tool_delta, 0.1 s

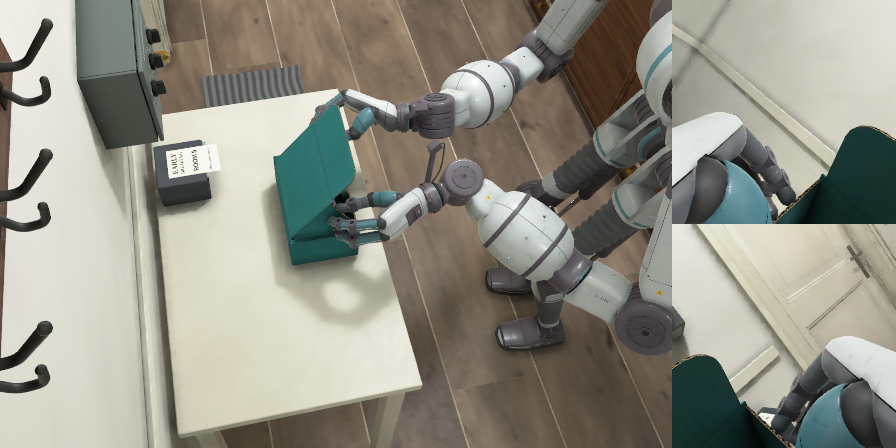R -16 1178 962, -79 29 -54, -60 -18 78, 16, tips 23 39 153, 30 77 156, 5 74 154. L 26 1180 756, -94 29 17, 23 18 96, 20, tips 22 -38 153, 30 -81 156, 6 -75 153. Base. Camera 1331, 1 85 53, 100 -1 0

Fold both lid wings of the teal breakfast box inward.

R500500500500500500515t499494500i500508498m500509500 L500500500500500500512t499506501i500498499m500492502 B500500500
